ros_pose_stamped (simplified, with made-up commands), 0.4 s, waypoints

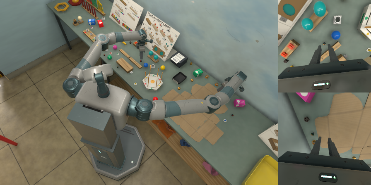R 603 -750 80, 17 17 -97, -71 71 0, 29. L 736 -8 74, 0 0 -100, -91 -42 0, 29. Base. Camera -393 -363 1364, 49 16 -85, 32 -95 1
right_pose: {position: {x: 0.6034, y: -0.7505, z: 0.0795}, orientation: {x: -0.379, y: 0.917, z: 0.048, w: 0.114}}
right_gripper: {position: 0.0293}
left_pose: {position: {x: 0.7361, y: -0.0076, z: 0.0737}, orientation: {x: -0.844, y: 0.536, z: 0.001, w: 0.002}}
left_gripper: {position: 0.0287}
base: {forward: 0.0000, left: 0.0000, turn_left: 0.000}

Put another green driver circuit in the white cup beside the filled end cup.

right_pose: {position: {x: 0.6535, y: -0.7825, z: 0.0736}, orientation: {x: -0.074, y: 0.983, z: 0.011, w: 0.168}}
left_pose: {position: {x: 0.7361, y: -0.0074, z: 0.0736}, orientation: {x: -0.844, y: 0.536, z: 0.001, w: 0.002}}
